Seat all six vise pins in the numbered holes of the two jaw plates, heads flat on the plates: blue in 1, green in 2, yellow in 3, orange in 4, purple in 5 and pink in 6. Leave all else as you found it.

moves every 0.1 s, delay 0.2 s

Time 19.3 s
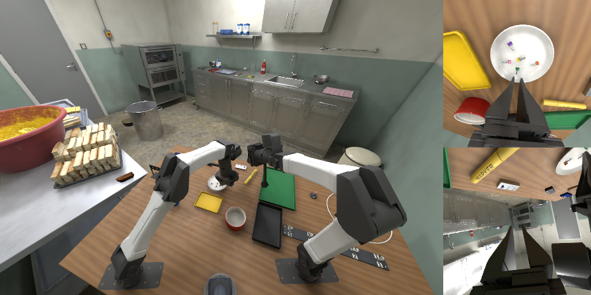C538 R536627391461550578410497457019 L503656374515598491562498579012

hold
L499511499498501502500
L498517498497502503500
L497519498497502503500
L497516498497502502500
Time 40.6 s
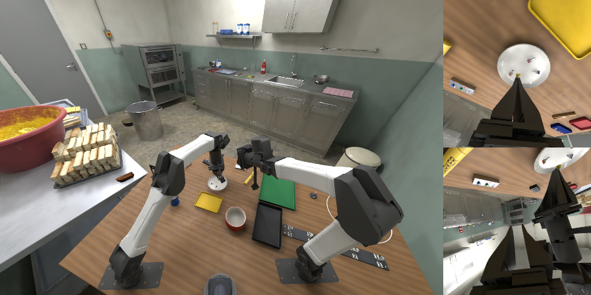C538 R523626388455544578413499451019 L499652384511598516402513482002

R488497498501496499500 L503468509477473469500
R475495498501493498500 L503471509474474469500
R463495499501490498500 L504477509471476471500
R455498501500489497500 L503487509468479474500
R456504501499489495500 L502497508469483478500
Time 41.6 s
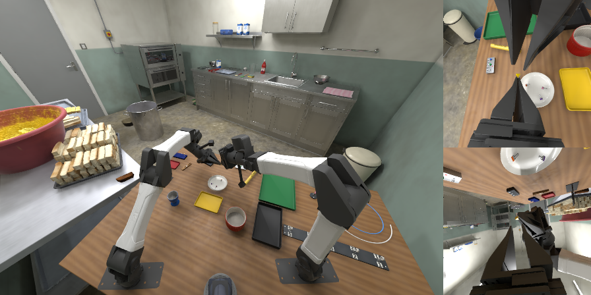C538 R502627388445547569423503436019 L501634390576563484459527413002

L499506501497499499500
hold
L499506501
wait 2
R497505504
R496509505501499499500
R495510506
R496508505
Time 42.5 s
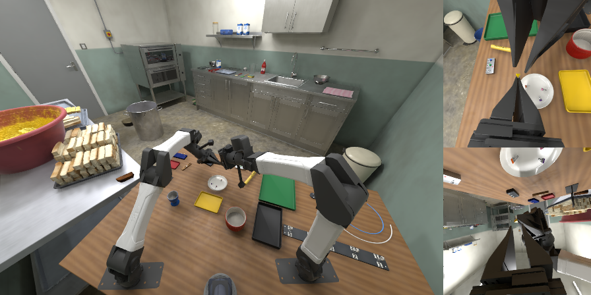C538 R502629388445548568423503436019 L501634390576563484460526412002

hold
hold
hold
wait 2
R499502500500502500500
R499499499500504501500
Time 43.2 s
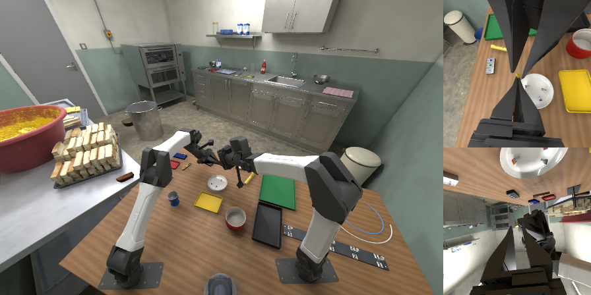C538 R501630389445547569424504436019 L501634390576563484460526412002

R499499498500504501500
hold
hold
R500499499
hold
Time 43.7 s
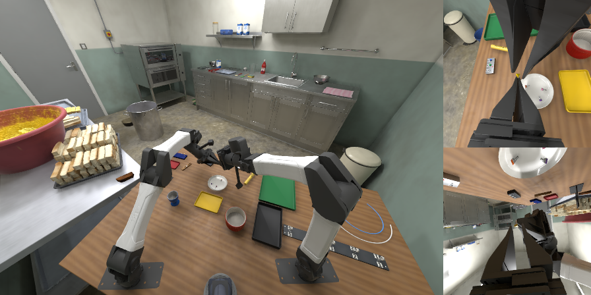C538 R501630389447547570421503438019 L501634390576563484460526412002

hold
R500502501501500499500
R500505502501499498500
R500506502501498498500
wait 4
R500506500500500499481
hold
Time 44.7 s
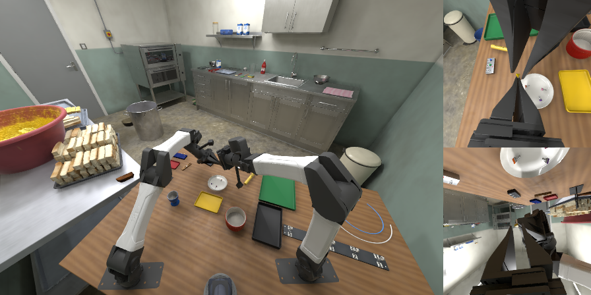C538 R501630390447547570422505438019 L501634390576563484460526412002

hold
hold
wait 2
L499506501497499499510
hold
hold
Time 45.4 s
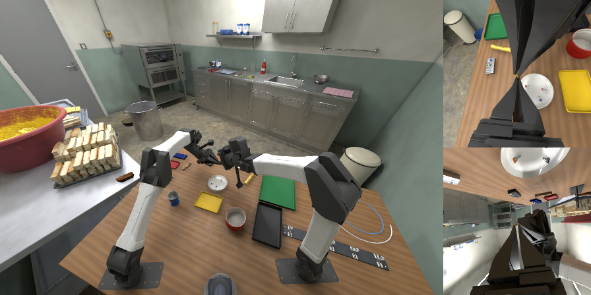C538 R501630390447547571422506438006 L501634390576563484460526412002

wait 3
L493497501501499500500
L488488502507499500500
L483483502520502503500
R500506501499500499500 L481478503535507506506
R503505503498501499500 L485475501547513509500
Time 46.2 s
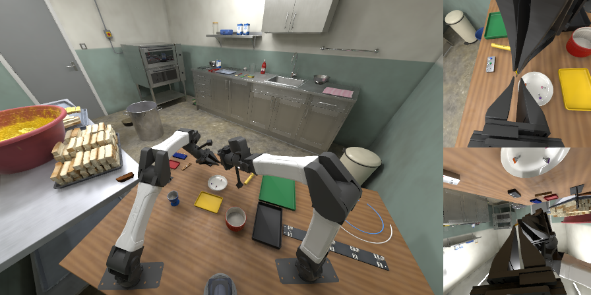C538 R501630390447547571422506438006 L499633391576563486460529413012

R507504506496503498500 L490476498555517512500
R515507515493506496500 L494481496557518515500
R523512524489509493500 L500486491558520517500
R531519531485512491500 L505489488557520520500
R535524534482513491500 L507491486555519521500
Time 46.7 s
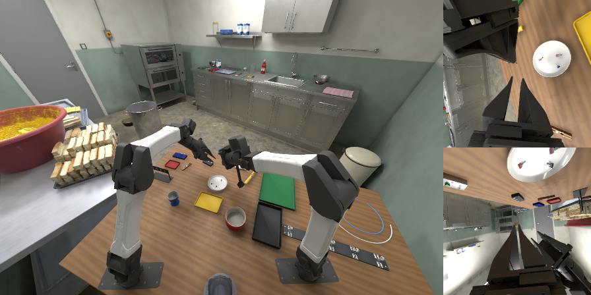C538 R506633394454555569419505442006 L494625390563572529433570476018

R537529535481514491500 L508490485556518523500
R536532533481513491500 L508490484554516523500
R532534527483512492500 L509490484550513521500
R527533522485510493500 L509490484544510519500
R519529514489507495500 L507491487532506514500
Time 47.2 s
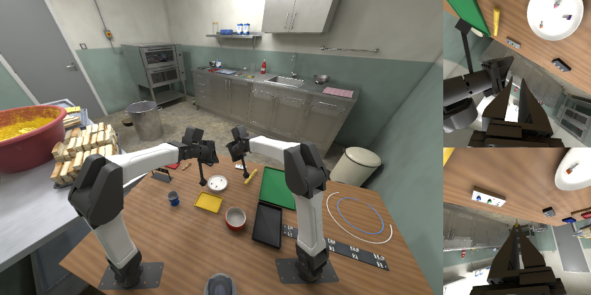C538 R519644408473576559410503456006 L498623384555553565416535542018

R512523509492504496500 L504492490521503509500
R507515504 L502494494512502505500
hold
hold
hold
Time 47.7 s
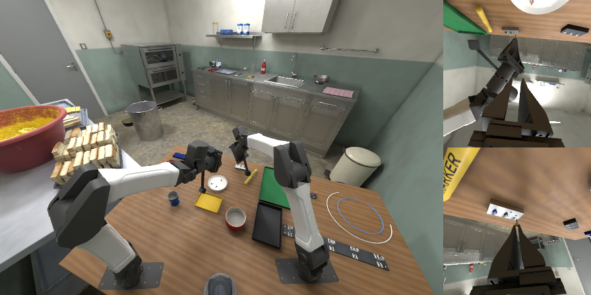C538 R525653412482584551408503462006 L500621380553535578417500556018

L500496498
hold
hold
R502507500499500499500
R501510500498498498500
R501511500
hold
R502506500499499499500
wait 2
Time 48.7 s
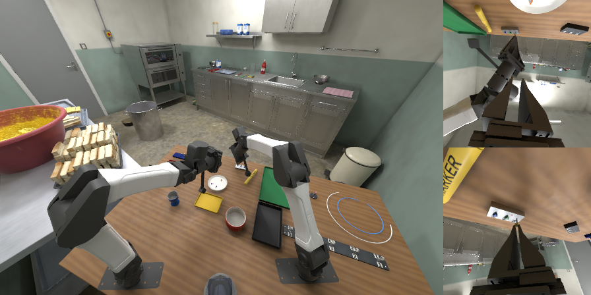C538 R525654412482585550408504461006 L500621380553535578417500556018

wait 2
R501509498498500499500
R501513497497500498500
R502517495496500498500
R503519494495500498500
hold
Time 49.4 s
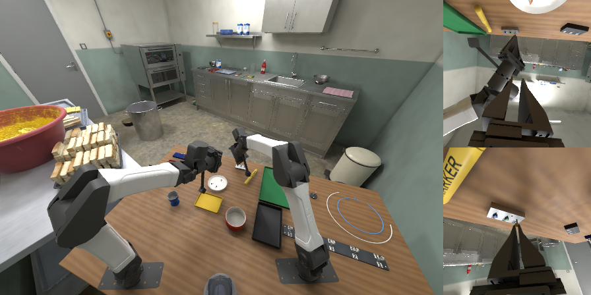C538 R525655412482585549408504460006 L500621380553535578417500556018

R501515495
R501514496
R502514497
R502514498
R500514498
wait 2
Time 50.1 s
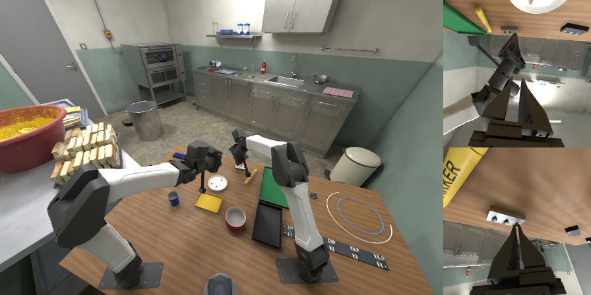C538 R525657412483586548408504460006 L500621380553535578417500556018

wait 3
R504522492495502499500
R507528487493503499500
R506529486
R506528485
R507528485492501497500
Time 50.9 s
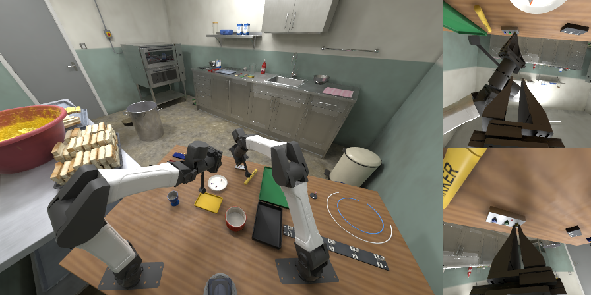C538 R525657412483586548408503461006 L500621380553535578417500556018

R507528486
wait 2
R502511493496501499510
R499497498500500500500
R500494500501500500500
hold
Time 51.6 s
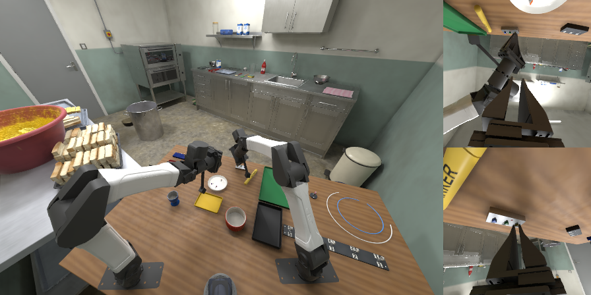C538 R525657412482585549408503461016 L500621380553535578417500556018

R500495500
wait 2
R498486499502498500500 L496497494501500499500
R495478498504495499500 L492497487
R491472493505486495500 L486497473501501499500
R486469488504475490503 L481497462502502499500
R482472483503463484500 L478498455502503498500
R478476480502455481500 L478500456502503497500
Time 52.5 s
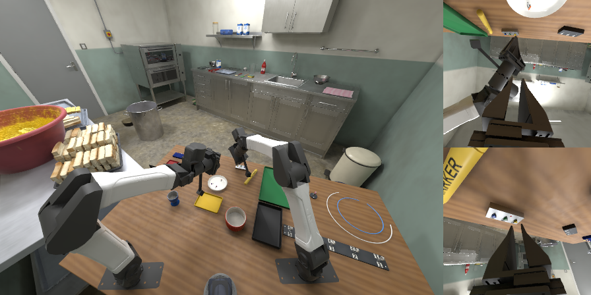C538 R523653410480585549413508452016 L497620374553534577418500557018

R477481478501451480500 L482501465502502497500
R476485477500450481500 L487502476502501498500
R477493477499449481500 L494502486501501499500
R478501476497449482500
R479509475494449482500
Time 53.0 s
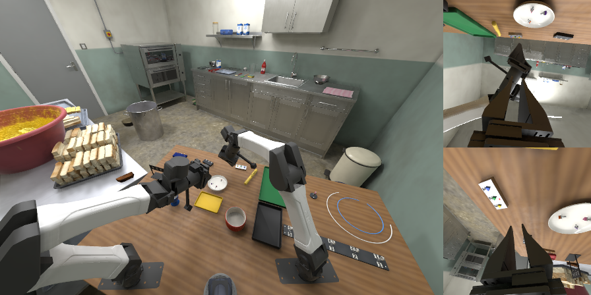C538 R515646401477591535465526410019 L489620359557530576420501560018

R479513475493448483500
R478515475492447485500
R478515475491449487500 L499500498
R479516478491454489500
R482517481491460491500
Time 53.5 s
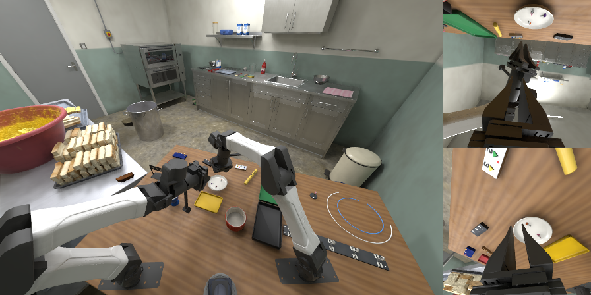C538 R506648391484598512550519415019 L489620358557530576420501560018

R487518486492472494500
R492517491494484496500
R495512495496492498500
hold
hold
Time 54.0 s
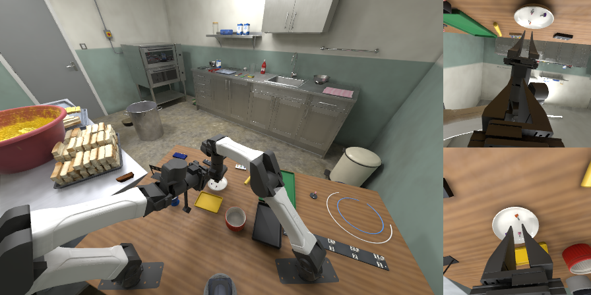C538 R499654383495600494589501455019 L489620358557530576420501560018

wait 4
R499510498
R500516497498498499500
R501521495497498498500
R501521495497498498500
R501519496
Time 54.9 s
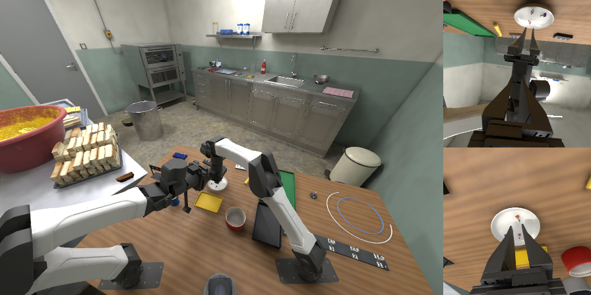C538 R499656383496600493590501456019 L489620358557530576420501560018

R501518497
R500514497498499499500
hold
hold
hold
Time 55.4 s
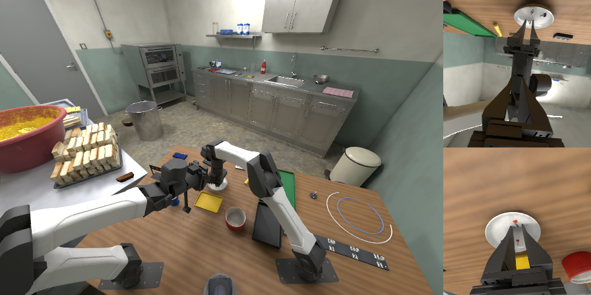C538 R500660382497600492590499457019 L489620358557530576420501560018

hold
R500503499500499500481
R499496500501500501500
R499496500
hold
R499496499
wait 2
R499488500502502502500
R499479500502506505500
R499470500501517508500
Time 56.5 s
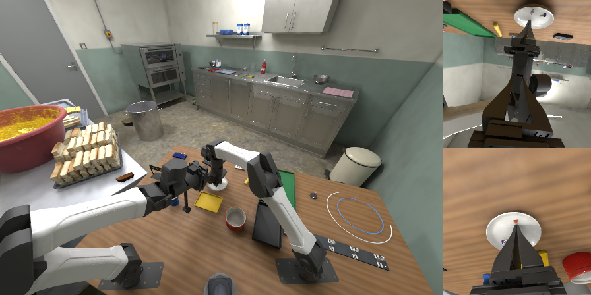C538 R499660383496600492590500457002 L489620358557530576420501560018

R497466500499529512500
R498465502496541515500
R499464505492549517500 L500500499
R498465507488553517500 L503498505
R498466506485554517500 L508495513500499500500
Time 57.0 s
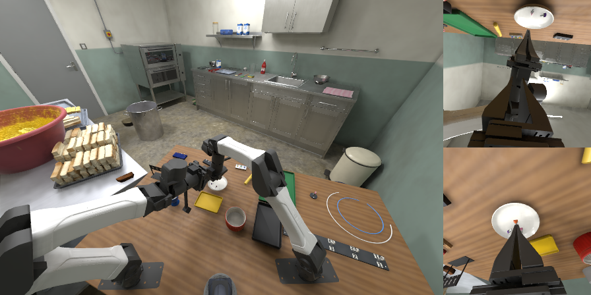C538 R499652382483598493571507430002 L489620358557530576420501560018

R498473504480554516500 L516492526499498500500
R500481502475552514500 L521490539500497500500
R500483504471551513500 L522492546499496500500
R501486504468550513500 L521498546499496501500
R502492502463548511500 L516502536499497501500
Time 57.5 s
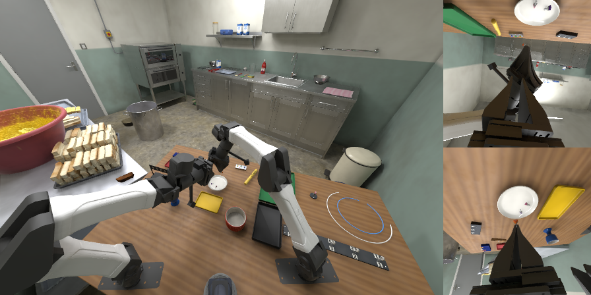C538 R499638384452587495483485403002 L494619367555532577419501558018

R502495502460546509500 L511507524498498501500
R502496502457544507500 L505505514
R502494502455541506500 L502502508
R502493501453539505500 L500499505500499500500
R502494500451537504500
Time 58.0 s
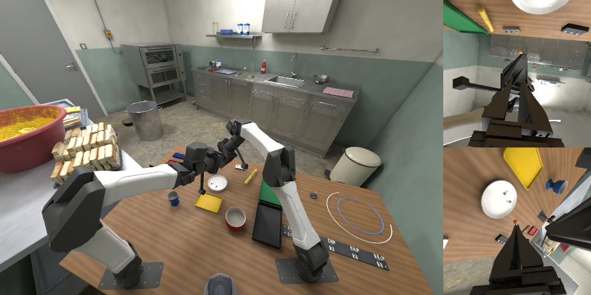C538 R500634385434574490433435463002 L500620379553534578417501556018

R502497498448535502500
R503499498447533501500
R503496499451529501500
R502493499459523501500
R502487500471516501500
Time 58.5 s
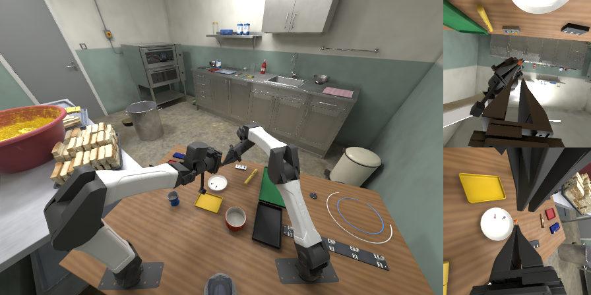C538 R501631384423560479439438549002 L500620379553534578417501556018

R501484500482511501500
R501485500492506502500
hold
hold
hold
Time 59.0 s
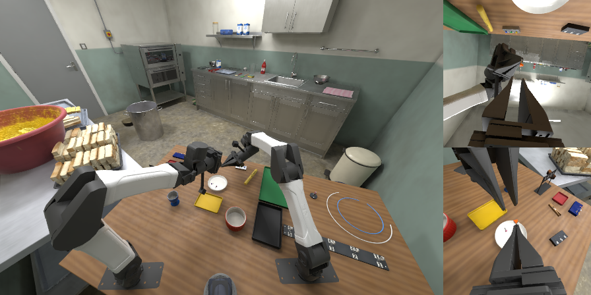C538 R501631384417550473455471585002 L500620379553534578417501556018

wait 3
L501506507
L501511510500498500500
L501513511
L500511509
L499510507
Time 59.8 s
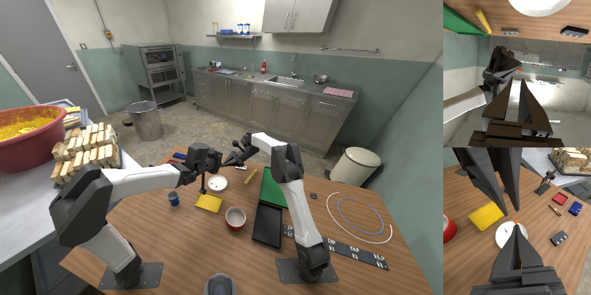C538 R501631384417550473455471585002 L500623381552535578417501555018

L499511505
L500512503498499501500
L499512503
hold
L499506502499500501500
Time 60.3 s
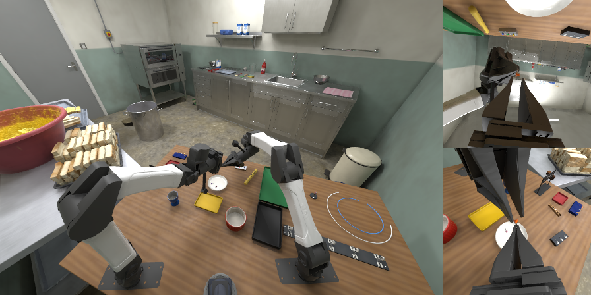C538 R501631384417550473455471585002 L501625383552533579416501554018

hold
hold
hold
L499504502499500501482
hold
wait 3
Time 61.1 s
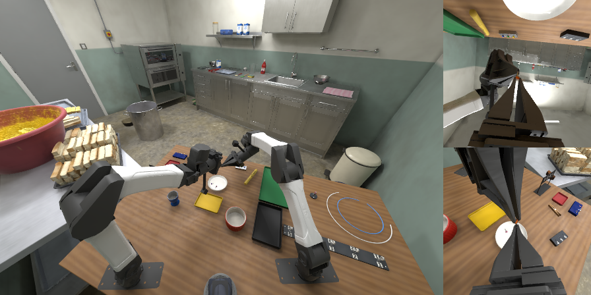C538 R501631384417550473455471585002 L501626383552534578416501555006

hold
R501492500501501501510
hold
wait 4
R506491501501502500500
R512490502501504498500
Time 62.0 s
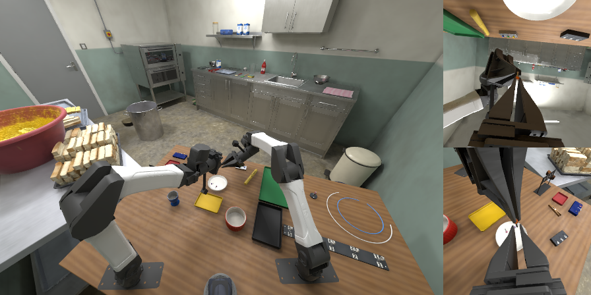C538 R501631384417550473456471585012 L501626383552534578416501555006

R522489505501508490500
R531489507500513481506
R534488504501517470500 L497503506498499502500
R533488499501521462500 L495504512496498503500
R529489494504524456500 L490509525492496505500
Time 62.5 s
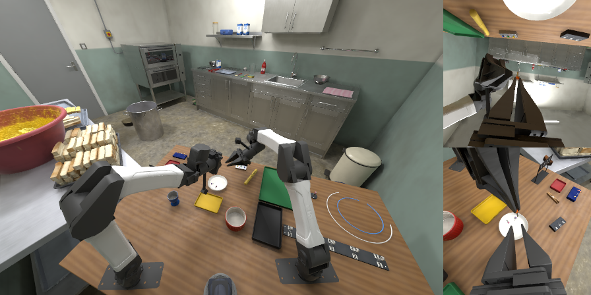C538 R509629386424562482462479590018 L501626383552534578416501555006

R525490490506525455500 L485515536487494507500
R518491486509523458500 L480522545483493509500
R513491486510520464500 L477527548481492509500
R509493488509515474500 L476531548481492509500
R506493491507510484500 L476535546481492508500
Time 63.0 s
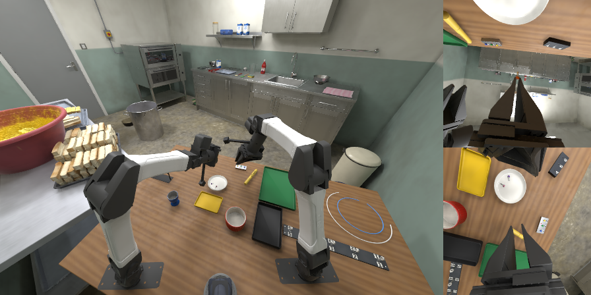C538 R520625383479597509487488598018 L495632397541553574412501548006

R503494492505505492500 L479536540482493506500
L481535533485494505500
L487530521489496503500
L492524512492498502500
L496516505
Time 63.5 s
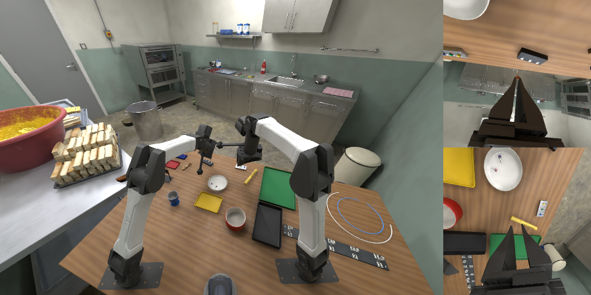C538 R522624381500598518496482598018 L486645416527573563407502538006

L499510503497499500500
L499506501
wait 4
L500509501
L501513501498499499500
L500514502498498499500
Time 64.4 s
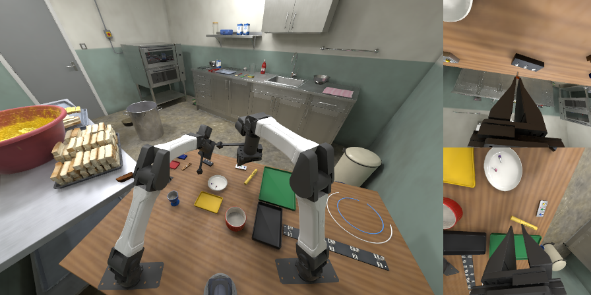C538 R521624381500598518496482598018 L485649418525576560407502537006

L500513502
L500511501
hold
hold
L499510500498499500500
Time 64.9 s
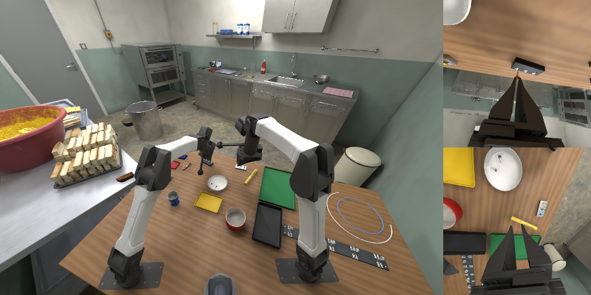C538 R521624381500598518496482598018 L485652418525576559407503535006

hold
hold
hold
L499514498497500501500
L498520495495500502500
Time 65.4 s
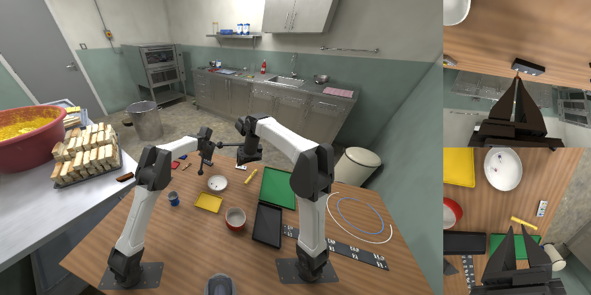C538 R521624381500598518496482598018 L485652418525577559406504535006

L495524493494499503500
L495524492494499503500
L495524493
L495524494
L496524494
L497525495
hold
L496525495
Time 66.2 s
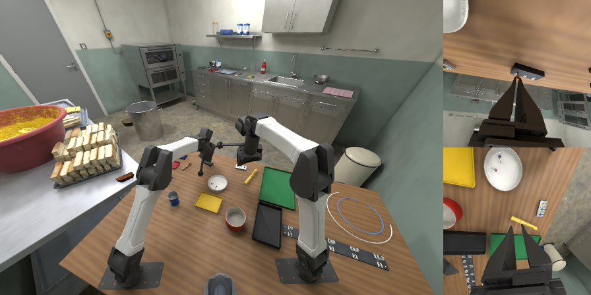C538 R521624381500598518496482598018 L485655418525578558406503535006

L496520495
hold
hold
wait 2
L499504498499500501510
L501493501501500499500
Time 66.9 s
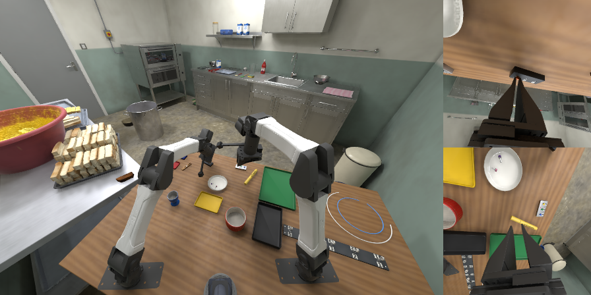C538 R521624381500598518496482598018 L485657418524579557406503535006

L500492502
hold
L501492502
hold
hold
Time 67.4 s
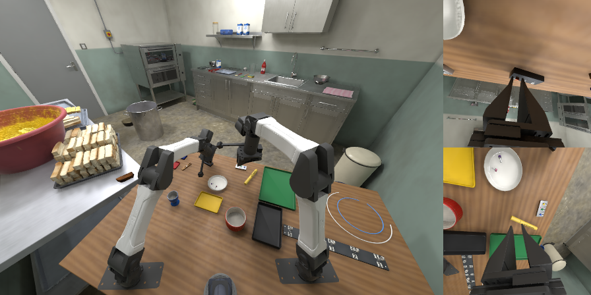C538 R521624381500598518496482598018 L485657417524579556406503535016

L500485500503500499500
L498477497503500498500
L490467492505499495500
R500497499 L485459486506499493503
R495502499500499499500 L476456479507499490500
R488509500498497499500 L470456474509498488500
R478519500496495498500 L464460468510498487500
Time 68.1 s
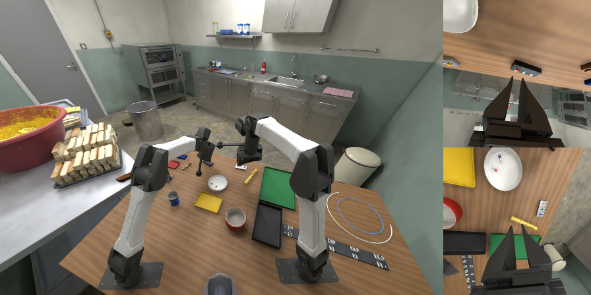C538 R521624381500598518496482598018 L482649414527576559407506535019

R469529501495493497500 L462465465511498487500
R461536500493491496500 L461471463512498487500
R456541500493490495500 L460475460513497487500
R456543499494490495500 L462478462513497489500
R459544497495490496500 L467481465513498491500
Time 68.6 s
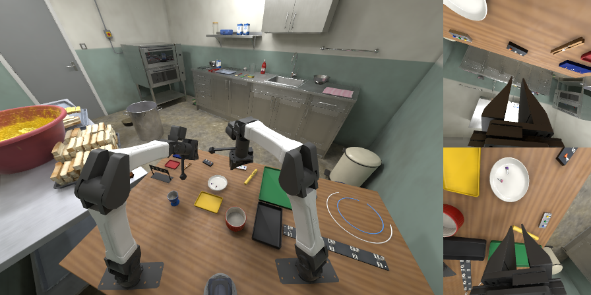C538 R509634381502599512485489598018 L464631399538557573408519534019

R464543497495491496500 L475486473510498493500
R471542497495493496500 L484491481507499495500
R480535497496495496500 L492495490
R489526497 L497498495502500498500
R495515498498498498500
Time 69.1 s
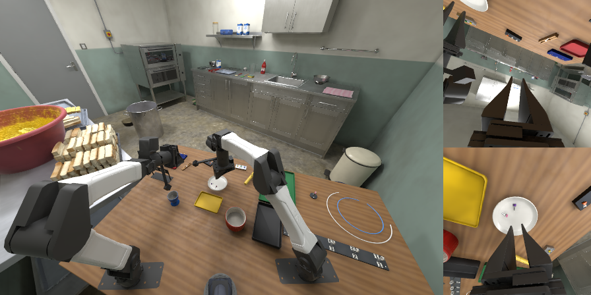C538 R493651381505600506473496596018 L452624387541541581409523534019

R498508498
hold
hold
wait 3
R501513498499500498500
R502519497498501498500
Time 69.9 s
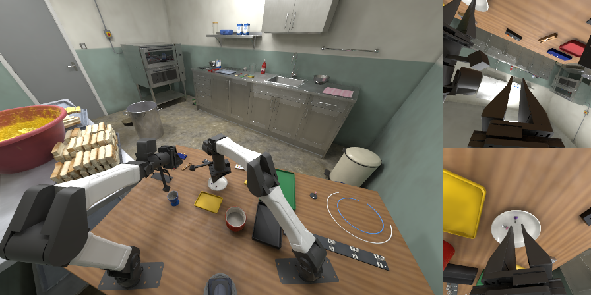C538 R490656380507600504471498596018 L451624386541540582409523534019

R503523496498502497500
R502520497498502498500
R502514498
R501513498
hold
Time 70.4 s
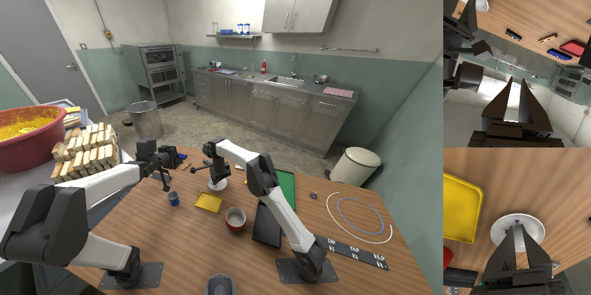C538 R491660380508600503473499596018 L451624386541540582409523534019

hold
hold
R500504499500501499482
R499497500501500501500
R500496500
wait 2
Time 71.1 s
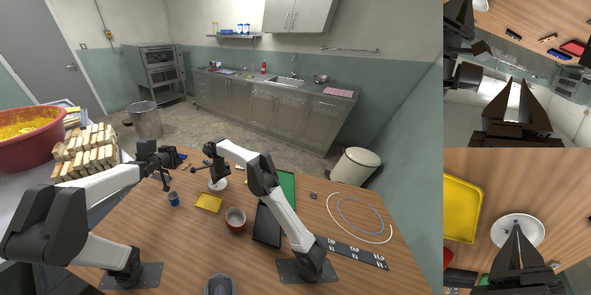C538 R491660380508600503473499596002 L451624386541540582409523534019

R499489499502500502500
R501480500502500505500 L500497499
R504468502499500511500 L506497499501502500500
R505460504496499518500 L515497500501504500500
R511457510492499527500 L531496500501508500500
R516459513489498534500 L546495502501512500500
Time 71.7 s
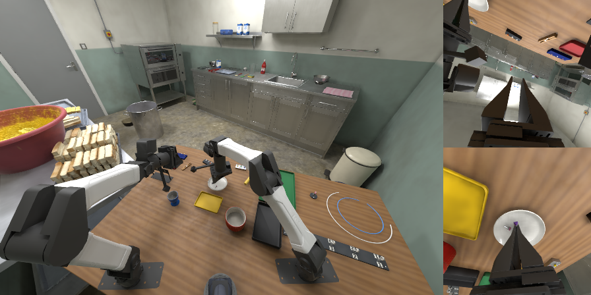C538 R491654379500600501473499596002 L452624386542540581409523535019

R520463515487498541500 L559494504501515500500
R520467514488497543500 L564494504501515500500
R519472512490497542500 L569496504501516500500
R517476511493499539500 L569499504500516500500
R515489510494500529500 L563502505500514500500
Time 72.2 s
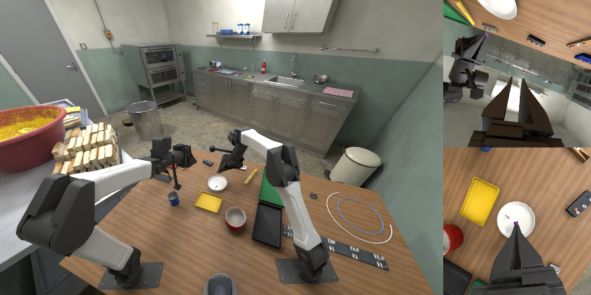C538 R499640385446582481470502595002 L476623386558540571419523553019

R511501506495500519500 L555504504500512500500
R506507503496500510500 L541507503499509500500
L528507502499506500500
L516505501
R501506500
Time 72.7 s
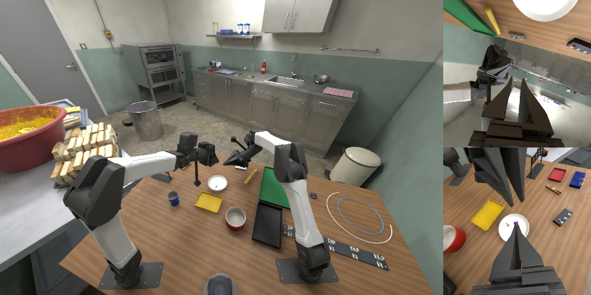C538 R504633388421557477469496595002 L499624388569540560429524566019

hold
hold
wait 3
L507503502500498500500
L509507502500496499500
L509508502500496499500
